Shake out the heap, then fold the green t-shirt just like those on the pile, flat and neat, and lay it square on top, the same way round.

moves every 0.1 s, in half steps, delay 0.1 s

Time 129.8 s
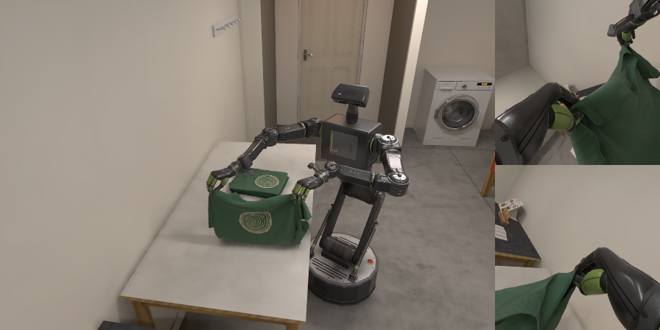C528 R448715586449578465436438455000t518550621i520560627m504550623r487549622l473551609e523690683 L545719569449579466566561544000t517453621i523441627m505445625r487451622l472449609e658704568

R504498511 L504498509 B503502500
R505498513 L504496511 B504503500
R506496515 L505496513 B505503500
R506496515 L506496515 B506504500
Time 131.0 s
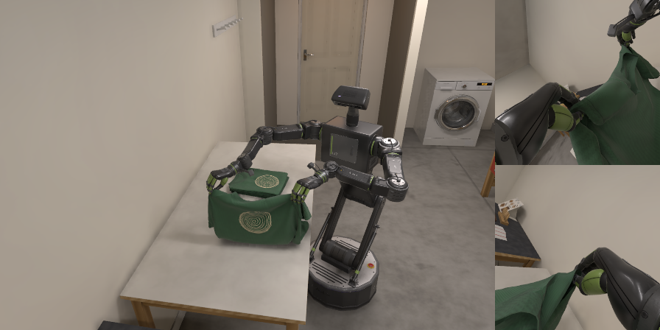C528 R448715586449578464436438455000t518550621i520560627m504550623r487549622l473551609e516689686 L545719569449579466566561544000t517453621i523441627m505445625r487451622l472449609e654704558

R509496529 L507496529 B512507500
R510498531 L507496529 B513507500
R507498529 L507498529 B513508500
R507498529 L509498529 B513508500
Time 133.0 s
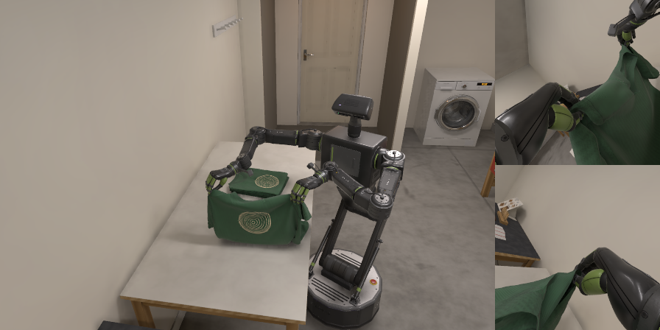C528 R448715587449579465436438455000t518550621i520560627m504550623r487549622l473551609e507690689 L544719569449579466566561544000t517453621i523441627m505445625r487451622l472449609e627706532

R507498525 L507498525e482496509 B511507500
R509498524 L507498525e479492512 B511507500
R509496524 L509496524e481498512 B511506500
R506498521 L508498521e485502510 B510506500
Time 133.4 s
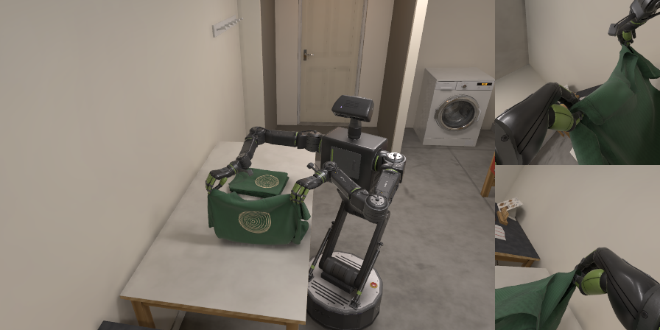C528 R448715587449578465436438455000t518550621i520560627m504550623r487549622l473551609e507690689 L544719569449579466566561544000t517453621i523441627m505445625r487451622l472449609e621706528

R506498521 L505498519 B509505500
R508498521 L507498519 B508505500
R507496519 L507498519 B507505500
R506494515 L506496517 B507504500
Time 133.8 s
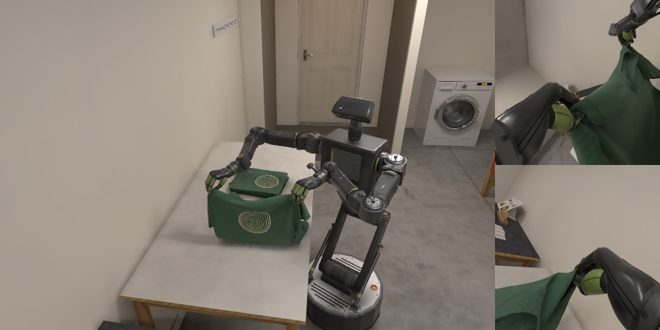C528 R447715587449579465436438455000t518550621i520560627m504550623r487549622l473551609e507690689 L544719569449579466566561544000t517453621i523441627m505445625r487451622l472449609e617706526

R507496512 L508498514 B506503500
R506498510 L504498511 B505503500
R504498509 L504498509 B504503500
R505496509 L505498509 B504502500
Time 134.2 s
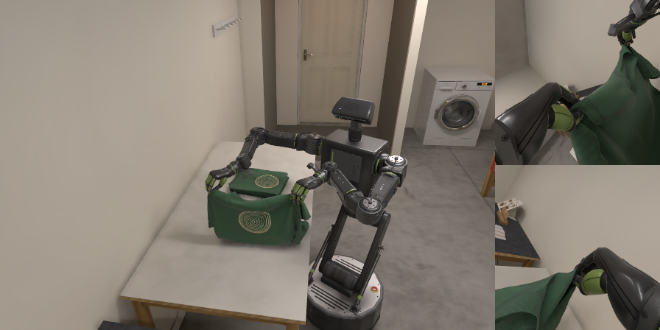C528 R447715587449579465436438455000t518550621i520560627m504550623r487549622l473551609e508691689 L544719569449579466566561544000t517453621i523441627m505445625r487451622l472449609e614706525

R505496507 B503501500
L503498503
B500501500
hold
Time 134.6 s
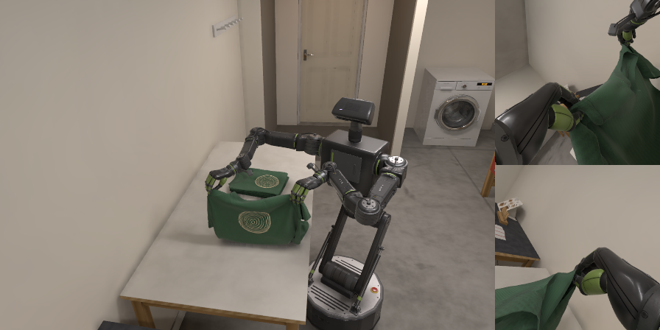C528 R447715586449579465436438455000t518550621i520560627m504550623r487549622l473551609e508691688 L544719569449579466566561544000t517453621i523441627m505445625r487451622l472449609e613707525

hold
hold
hold
R503498501 L503498501
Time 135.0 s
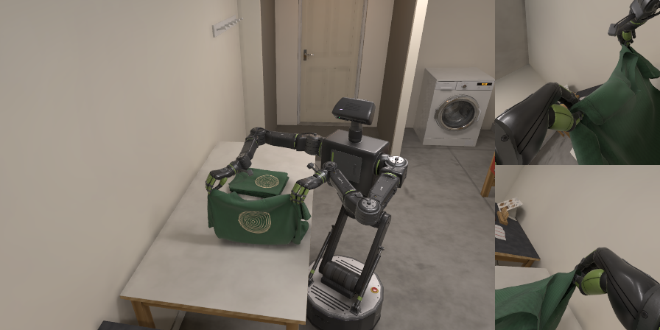C528 R448715586449579465436438455000t518550621i520560627m504550623r487549622l473551609e508691688 L544719569449579466566561544000t517453621i523441627m505445625r487451622l472449609e613707525

hold
hold
hold
hold
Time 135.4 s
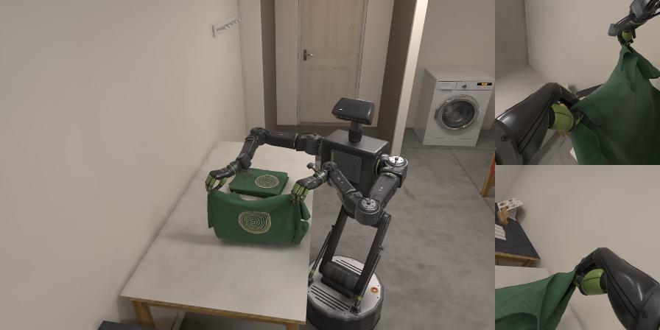C528 R447715587449579465436438455000t518550621i520560627m504550623r487549622l473551609e508691688 L544719569449579466566561544000t517453621i523441627m505445625r487451622l472449609e613707525

hold
hold
hold
hold
